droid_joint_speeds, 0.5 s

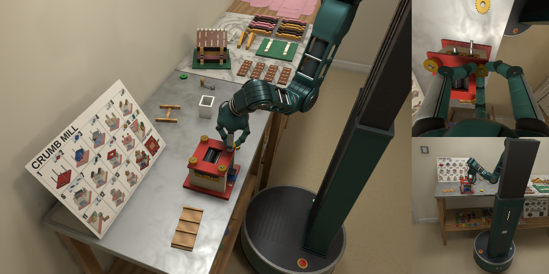R joints -65 11 113 -44 -112 -118, 289 281 992, 0 0 -100, -95 32 0, 20, tips 0 -16 152, 17 10 152, -16 9 152. Torso joints 797. Base. Camera 88 965 1700, 28 -67 -69, -92 -39 0

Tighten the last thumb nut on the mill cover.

[0.00, 0.00, 0.00, 0.00, 0.00, 0.00, 0.79, 0.000, -0.059, 0.025, 0.072, 0.041, 0.043, -0.073, 0.040, 0.042, 0.000, 0.000, 0.000, 0.000]
